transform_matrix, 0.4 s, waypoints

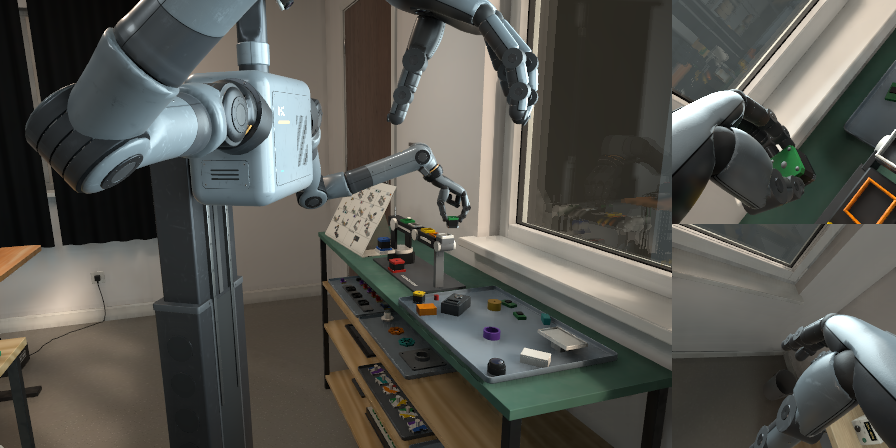R 456 -440 523, 0 0 -100, 98 -18 0, 96, tips 17 -13 122, 29 106 123, 6 107 125, -18 107 121. L 439 561 216, 0 0 -100, -98 -19 0, 27, tips 17 -25 123, 25 -69 125, 6 -68 124, -14 -42 56. Base. Camera 465 -928 515, -25 94 -21, 97 26 -2
right matrix: 0.178 0.984 0.003 0.456 0.984 -0.178 0.004 -0.440 0.004 0.003 -1.000 0.523; gripper: 0.096; thumb: 0.017 -0.013 0.122; index: 0.029 0.106 0.123; middle: 0.006 0.107 0.125; ring: -0.018 0.107 0.121
left matrix: 0.191 -0.982 -0.003 0.439 -0.982 -0.191 0.003 0.561 -0.004 0.003 -1.000 0.216; gripper: 0.027; thumb: 0.017 -0.025 0.123; index: 0.025 -0.069 0.125; middle: 0.006 -0.068 0.124; ring: -0.014 -0.042 0.056
base: 0.000 0.000 0.000

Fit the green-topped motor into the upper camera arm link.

right matrix: 0.179 0.984 0.004 0.456 0.984 -0.179 0.003 -0.441 0.004 0.003 -1.000 0.523
left matrix: 0.427 -0.904 -0.007 0.333 -0.904 -0.427 0.007 0.661 -0.009 0.003 -1.000 0.230; gripper: 0.012; thumb: 0.021 -0.058 0.111; index: 0.023 -0.050 0.119; middle: 0.006 -0.052 0.118; ring: -0.013 -0.042 0.056
